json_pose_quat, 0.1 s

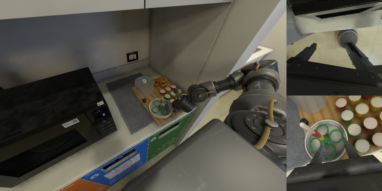R 415 -439 993, 58 -12 -81, -20 -98 0, 62. L 350 330 1313, 0 0 -100, -34 -94 0, 110. Base. Head -32 46. Camera 118 -42 1583, 59 -37 -72, -53 -85 0
{"right": {"position": [0.415, -0.439, 0.993], "rotation": [0.032, 0.946, -0.097, 0.308], "gripper": 0.062}, "left": {"position": [0.350, 0.330, 1.313], "rotation": [0.002, 0.985, -0.174, 0.000], "gripper": 0.110}, "base": [0.000, 0.000, 0.000], "head": [-0.557, 0.803]}

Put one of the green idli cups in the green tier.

{"right": {"position": [0.406, -0.486, 0.991], "rotation": [0.058, 0.934, -0.178, 0.304]}, "left": {"position": [0.350, 0.330, 1.312]}}
